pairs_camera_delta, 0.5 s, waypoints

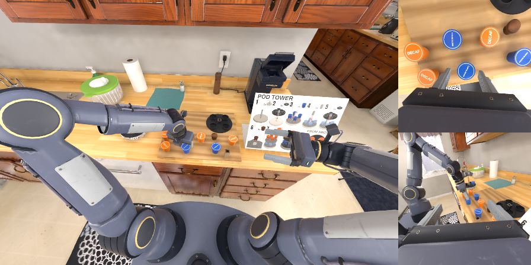R 244 38 467, -93 -14 35, 35 -68 65, 110. L -75 55 672, 8 43 90, 95 25 -20, 66. Base. Camera 1549, 0 -63 -77

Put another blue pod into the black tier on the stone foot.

R: position x=+0 y=+0 z=+0 rotation rx=+0.1 ry=+0.0 rz=+0.0 | L: position x=+6 y=+18 z=+23 rotation rx=+0.2 ry=+1.1 rz=+0.6
